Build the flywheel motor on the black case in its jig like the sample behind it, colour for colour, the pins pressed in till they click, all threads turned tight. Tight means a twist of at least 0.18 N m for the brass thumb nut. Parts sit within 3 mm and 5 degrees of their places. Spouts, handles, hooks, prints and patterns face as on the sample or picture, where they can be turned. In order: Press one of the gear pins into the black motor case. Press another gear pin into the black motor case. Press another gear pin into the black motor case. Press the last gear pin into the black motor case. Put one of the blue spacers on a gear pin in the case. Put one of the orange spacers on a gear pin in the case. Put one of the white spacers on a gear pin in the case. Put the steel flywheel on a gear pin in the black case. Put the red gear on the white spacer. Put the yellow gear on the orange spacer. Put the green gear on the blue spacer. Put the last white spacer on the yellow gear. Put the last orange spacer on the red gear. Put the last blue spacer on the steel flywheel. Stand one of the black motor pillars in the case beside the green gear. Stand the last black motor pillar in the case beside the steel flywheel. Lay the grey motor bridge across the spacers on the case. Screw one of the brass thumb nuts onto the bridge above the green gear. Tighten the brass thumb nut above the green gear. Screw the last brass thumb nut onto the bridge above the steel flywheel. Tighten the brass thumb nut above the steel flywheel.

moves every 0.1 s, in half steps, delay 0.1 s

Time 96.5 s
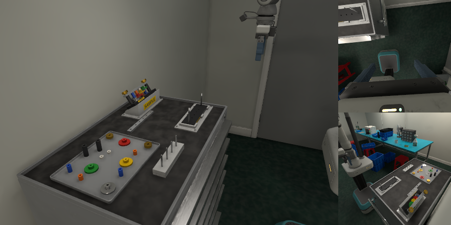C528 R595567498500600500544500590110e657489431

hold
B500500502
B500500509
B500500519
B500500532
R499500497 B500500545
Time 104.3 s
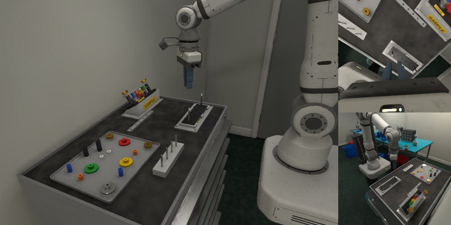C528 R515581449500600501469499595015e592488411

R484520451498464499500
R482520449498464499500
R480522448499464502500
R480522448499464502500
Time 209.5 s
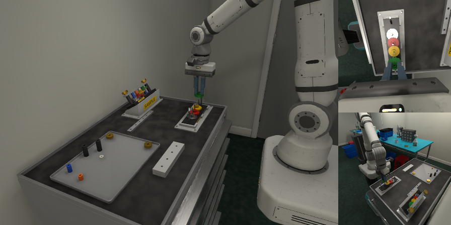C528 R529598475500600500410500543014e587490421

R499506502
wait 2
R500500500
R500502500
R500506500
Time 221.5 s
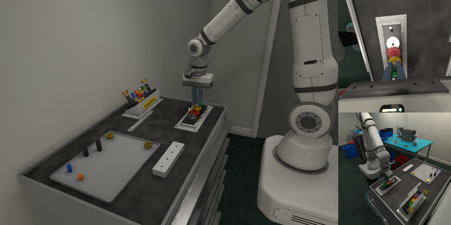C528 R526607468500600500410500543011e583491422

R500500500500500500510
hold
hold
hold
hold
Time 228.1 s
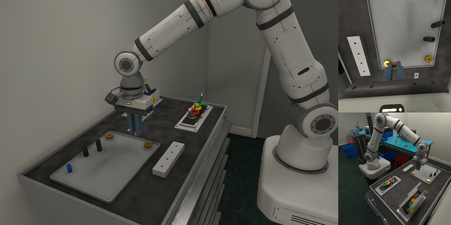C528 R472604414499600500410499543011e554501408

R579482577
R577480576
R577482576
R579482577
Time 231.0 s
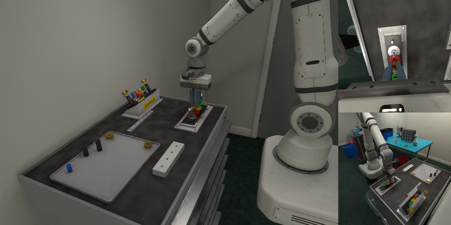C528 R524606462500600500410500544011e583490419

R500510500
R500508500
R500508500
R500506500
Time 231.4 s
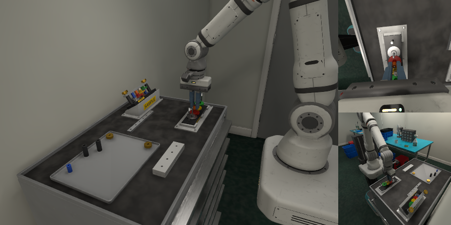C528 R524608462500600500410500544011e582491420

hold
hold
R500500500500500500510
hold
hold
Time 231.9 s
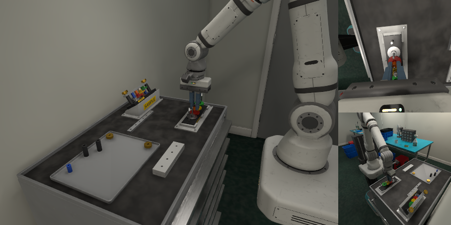C528 R524608462500600500410500544011e582491420

hold
hold
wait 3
R500482500
R499462497
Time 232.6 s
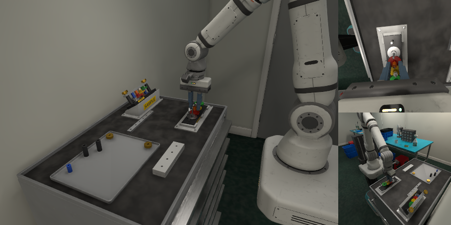C528 R524609462500600500410500544021e582491420

R485444487
R468438475
R442452457
R422476440
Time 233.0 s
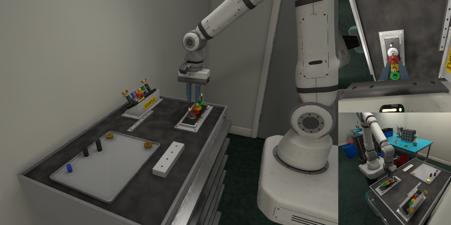C528 R520598460500600501410500544021e586490417

R411496431
R409508430
R409512430
R411512431
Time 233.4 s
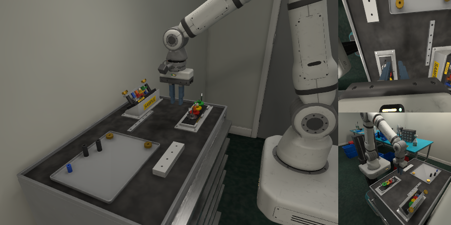C528 R502596446500600501410500544021e577492416

R411512431
R411512431
R409512430
R409512430
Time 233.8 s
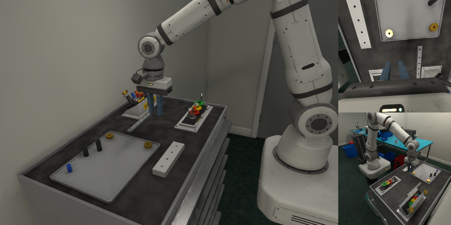C528 R483598432500600501410500544021e563496414

R411512431
R411512431
R411512431
R411512431
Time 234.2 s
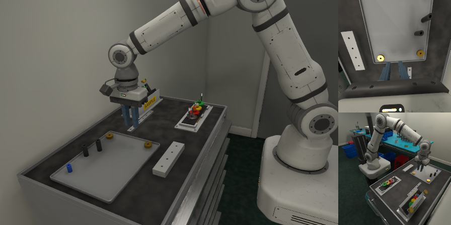C528 R464600417500600501410500544021e548504409

R411512431
R411512431
R411514431
R412516431
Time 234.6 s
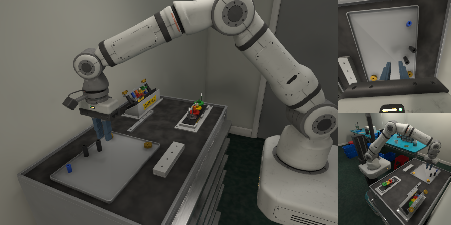C528 R444603402500600501410500544021e533517403

R418520435
R428524442
R449526461
R472522481
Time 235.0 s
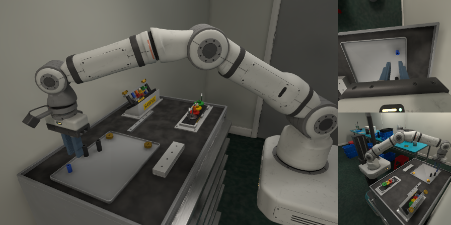C528 R427607389501600501410500544021e518536396

R490510493
R499502497499500502500
hold
hold
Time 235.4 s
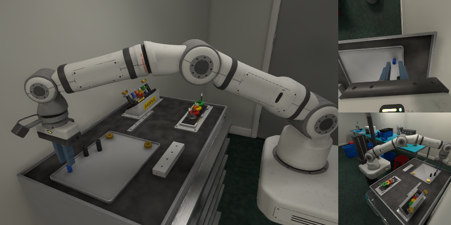C528 R423610386500600500410500544021e515542395

hold
hold
R500510500
R501522498
R501528498
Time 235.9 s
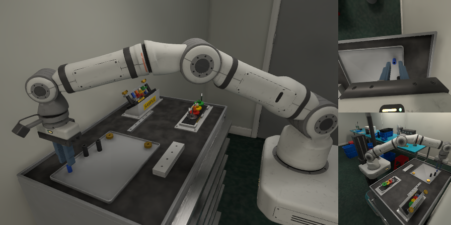C528 R423611386499600500410499544021e515542395

R502522501
R502512501
R500504500
hold
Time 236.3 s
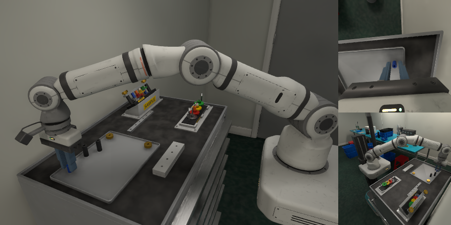C528 R423616386500600500410499544021e515543395

hold
R500500500500500500479
hold
hold
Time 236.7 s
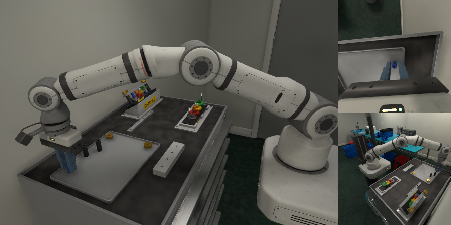C528 R423616386500600500410499544016e514543395

hold
hold
hold
R502484501
R505466504
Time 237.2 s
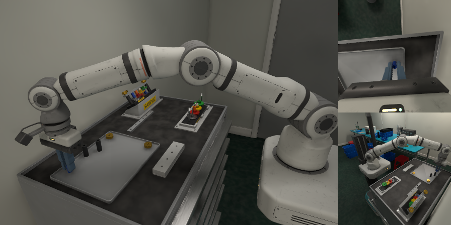C528 R423616386500600500410500544011e514543395

R522452515
R544448533
R567454548
R580466558
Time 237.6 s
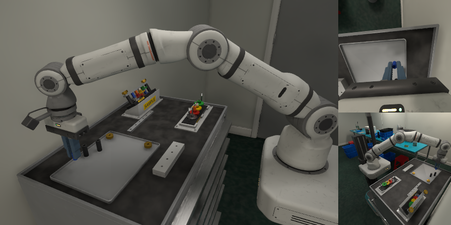C528 R429606390499600500410499544011e519534397

R585478564
R587484564
R587486564
R587486563
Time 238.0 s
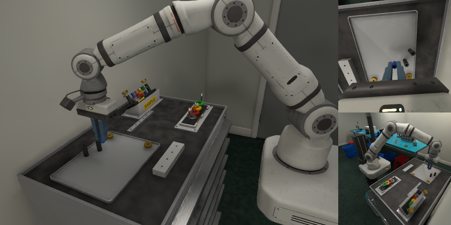C528 R448602404499600500410499544011e534515403

R587486563
R587486564
R587484564
R587484564
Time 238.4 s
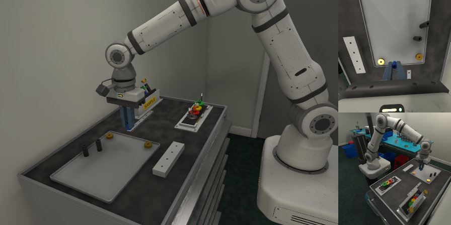C528 R467599417499600500410499544011e549504409

R587486563
R587486563
R585486564
R585486564
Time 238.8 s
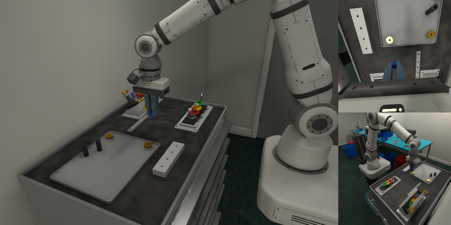C528 R485596430499600500410499544011e564496413

R587486564
R587486563
R587490564
R585498564
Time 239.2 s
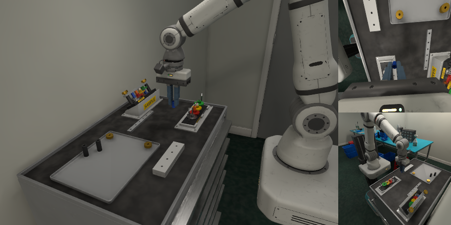C528 R504593444499600500410499544011e579491414

R577512557
R565522547
R541528531
R518526516
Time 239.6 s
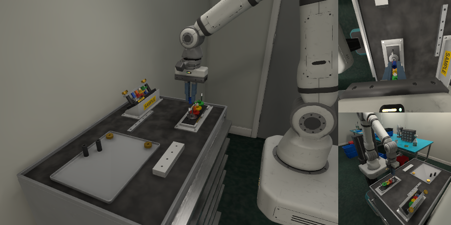C528 R519596455499600500410499544011e587489414

R505518506
hold
hold
hold
hold
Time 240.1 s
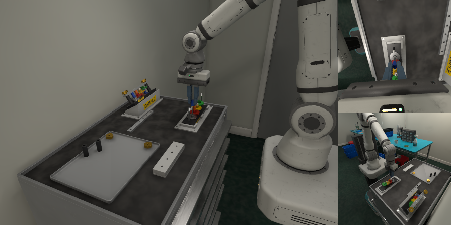C528 R521599456500600500410499544011e586489415

R501502498
R501506498
R500510500
R500512500
R500510500
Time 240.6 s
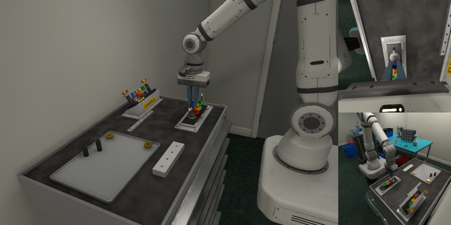C528 R521601456500600500410500544011e586490416

R500510500
R500510500
R500510500
R500510500
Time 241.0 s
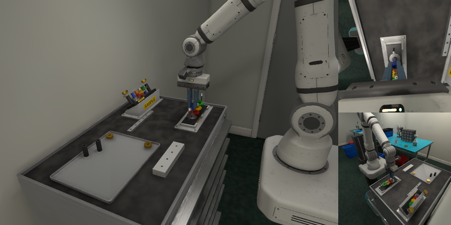C528 R521603456500600500410499544011e585490417

R500512500
R500512500
R500510500
R500510500
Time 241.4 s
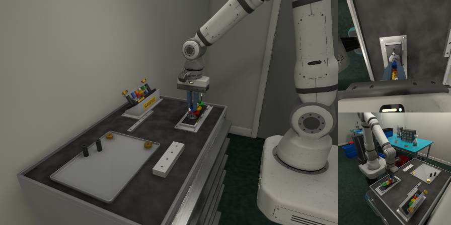C528 R520606456500600500410500544011e583490417

R500510500
R500510500
R500510500
R500508500
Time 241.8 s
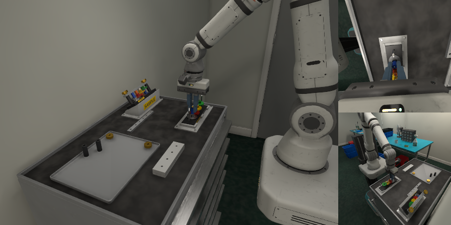C528 R521608456500600500410500544011e582491418

hold
hold
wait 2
R500500500500500500510
hold
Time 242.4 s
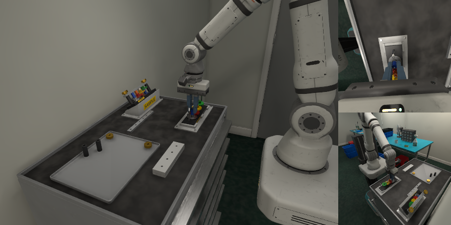C528 R520609456500600500410499544011e581491418

hold
hold
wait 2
R500484500
R498466499
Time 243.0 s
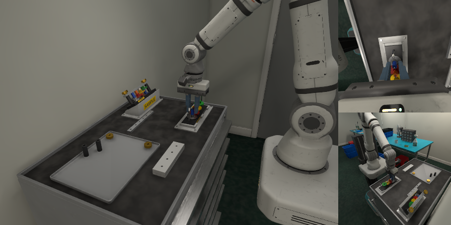C528 R520609456500600500410499544021e581491418

R491442495
R479428487500498500503
R452438473
R427462459
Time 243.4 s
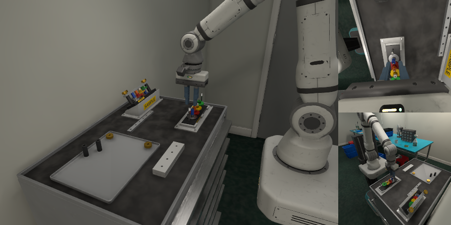C528 R518598455500600501410499544021e586489415

R410488451
R407504448
R408514446
R408516446
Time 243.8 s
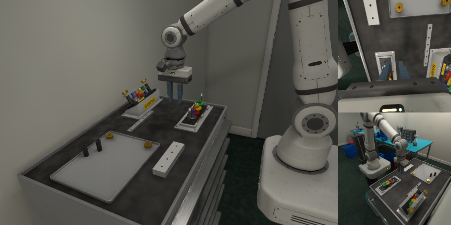C528 R501593445500600501410500543024e577491415

R405516448
R407516448
R408516446
R408516446
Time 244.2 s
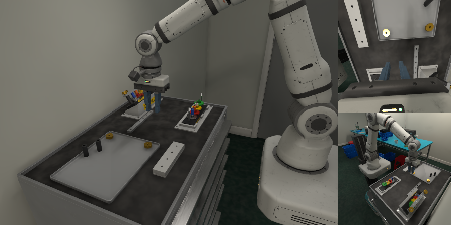C528 R481597434500600501410500543024e562497415

R407516448
R407516448
R407516448
R407518448
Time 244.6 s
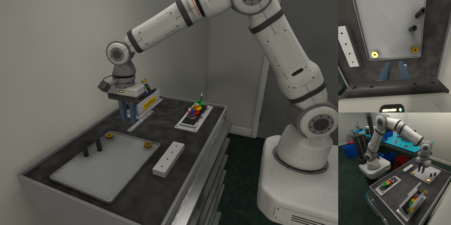C528 R461600423500600501410500543024e546506412

R415520451
R426520456
R448518471
R470516482
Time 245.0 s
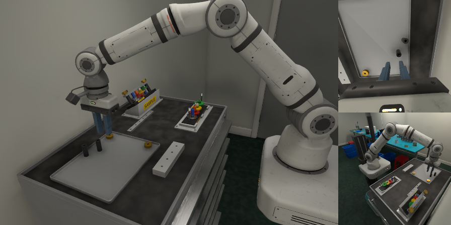C528 R442604413500600501410500543024e531519408

R489508495
hold
hold
R500500500
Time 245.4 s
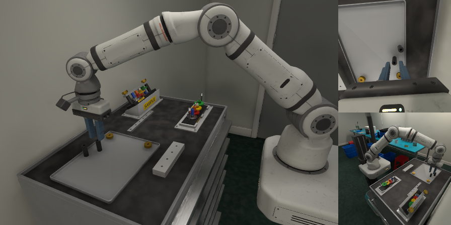C528 R438606411500600501410499543024e528522407

hold
R502508501
R502516501
R502524501
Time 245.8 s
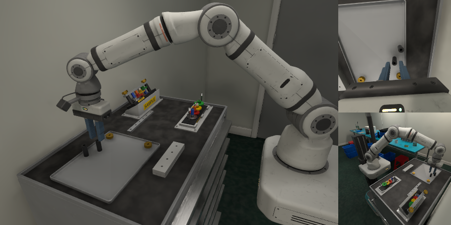C528 R439607411500600500410499543024e528522407

R502528501
R502524501
R500516500
R500508500
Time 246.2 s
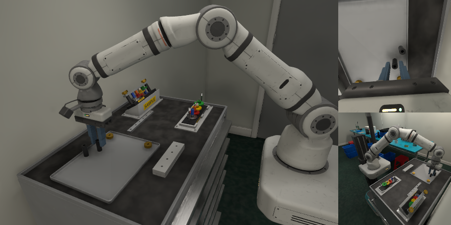C528 R439613411500600500410500543024e527524407

hold
R500500500
R500500500500500500476
hold
hold
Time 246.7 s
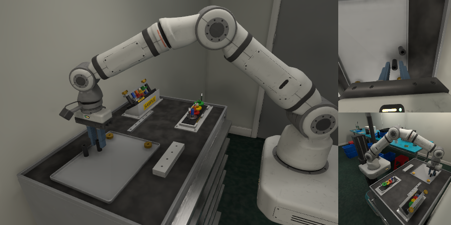C528 R439613411500600500410499543024e526524407

hold
hold
hold
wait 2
R502484501
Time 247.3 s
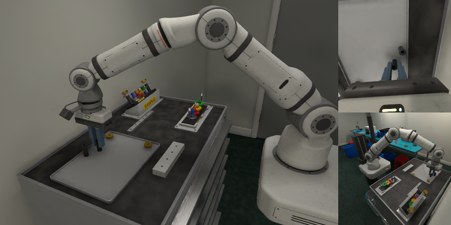C528 R439613411500600500410499543015e526524407

R507470504
R529464521
R554470542
R574476558
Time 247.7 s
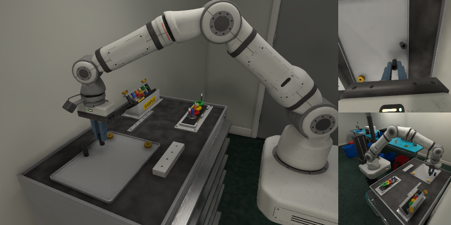C528 R443608414499600500410499543015e529521408

R586480566
R590482568
R589482569
R589482569
